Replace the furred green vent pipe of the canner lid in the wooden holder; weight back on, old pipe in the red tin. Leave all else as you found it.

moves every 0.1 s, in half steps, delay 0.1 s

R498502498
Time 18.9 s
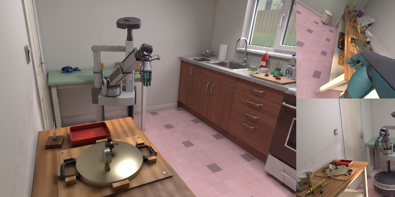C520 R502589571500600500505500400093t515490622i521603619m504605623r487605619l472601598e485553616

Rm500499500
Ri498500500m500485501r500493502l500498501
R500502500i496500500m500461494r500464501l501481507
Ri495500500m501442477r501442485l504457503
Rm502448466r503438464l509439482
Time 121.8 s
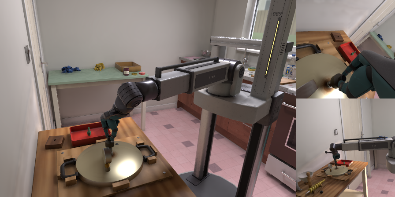C520 R467604422501600500428500569000t516533621i516561622m507532570r493529564l483531556e507554422

R498510499
R498508499
R500508500
R500502500
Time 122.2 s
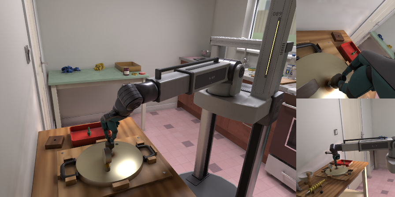C520 R466606422501600500428500569000t515533621i516561622m507532570r493529564l483531556e507555422

hold
hold
hold
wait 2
R499502502t500508497i501491498r499500499
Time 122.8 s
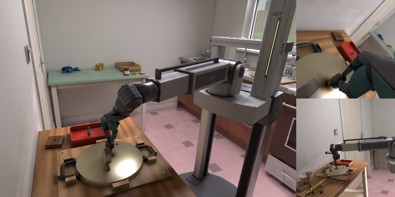C520 R467606422501600500428500569000t515533621i516561622m507532570r493529564l483531556e507555422

R499500502t500503499i500497499r500500499
Rt500499500i500501500r501500500l501500500
Rr501500500l501500500
Rt500499500r499500500l499500500
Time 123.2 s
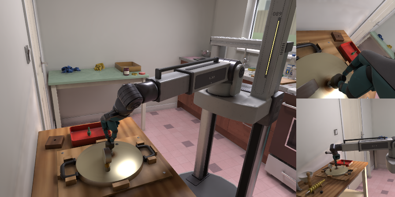C520 R466605422501600500428500569001t515532621i516563622m507532570r493529564l484531556e507555422

R500500500t500499500i500501500r499500500l499500500
R500488500t500497500i499503501
R500470500t500493500i499507501m500500504r500500503l500500502
R502450501t500490500i499510500m500500507r499501507l500500508
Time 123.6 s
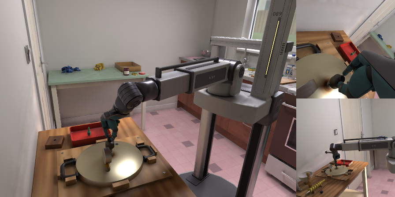C520 R467603422501600500428500569004t515530621i516565623m507532570r492529564l482531556e507554422

R508438507t500489500i500511500m499502511r499501506l501500508
R526436519500498500500t500488501i500511500m499502506l500501510
R546442532t500488501i500511500m500501504r500501503
R560454540i500509499m500501503r500501503
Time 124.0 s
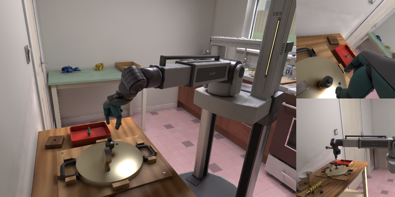C520 R469591424501600500428500569021t515519622i515576623m506534580r492530572l483530564e510543424

R565468543t500495500m500501503r500501503l500502504
R556478535500498500500m500501503r499501503l500501502
R540486527m500501503l500501502
R519494515501500498500m500501503r500500502l501501502
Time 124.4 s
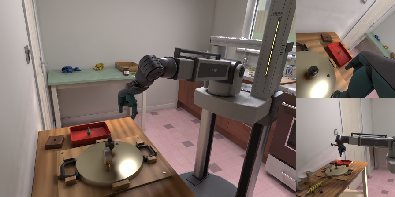C520 R483583432500600500427500568034t515510622i515585623m507535583r492531576l482532569e523536433

Rm500501503
R498504499
hold
hold
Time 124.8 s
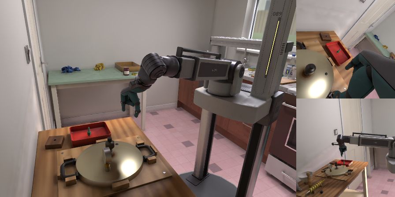C520 R485582434501600500427501568036t515510622i515585623m507536586r492531578l482532570e525535435

hold
hold
hold
hold
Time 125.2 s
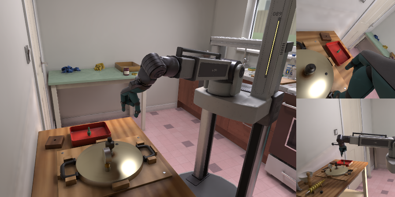C520 R485582434501600500427501568036t515510622i515585623m507536587r492531578l482533570e525535435

hold
hold
hold
hold
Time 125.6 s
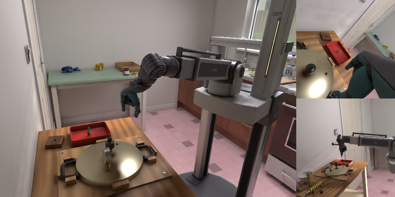C520 R485582434501600500427501568036t515510622i515585623m507536587r492531578l482533570e525535435

done
